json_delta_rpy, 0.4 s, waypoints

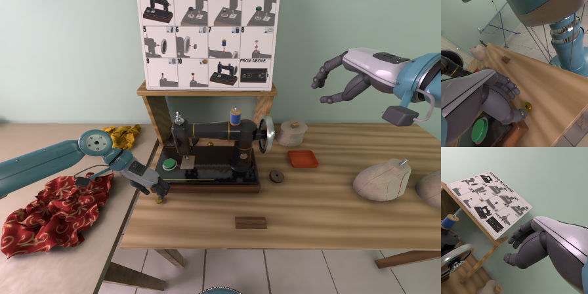R 532 -236 367, 55 18 -81, 77 25 58, 22, tips 15 28 124, 23 65 126, 7 65 125. L 438 219 61, -1 0 -100, 18 98 0, 35, tips 15 -22 124, 24 -72 125, 6 -72 125. Base. Head 0 46. Camera 184 0 539, 70 0 -72, 0 -100 0

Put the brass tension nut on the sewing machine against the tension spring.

{"right": {"position": {"x": -0.2, "y": -0.1, "z": 0.1}, "index": {"index_x": 0.0, "index_y": 0.1, "index_z": 0.0}, "middle": {"middle_x": 0.0, "middle_y": 0.1, "middle_z": 0.0}}, "left": {"position": {"x": 2.6, "y": -2.4, "z": -45.1}, "rotation": {"roll": 0.0, "pitch": -0.2, "yaw": 0.2}, "thumb": {"thumb_x": 0.1, "thumb_y": 0.2, "thumb_z": 0.0}, "index": {"index_x": 0.0, "index_y": -0.1, "index_z": 0.0}, "middle": {"middle_x": 0.0, "middle_y": -0.1, "middle_z": 0.0}}, "base": {"forward": 0.1, "left": -0.2, "turn_left": 0.0}}
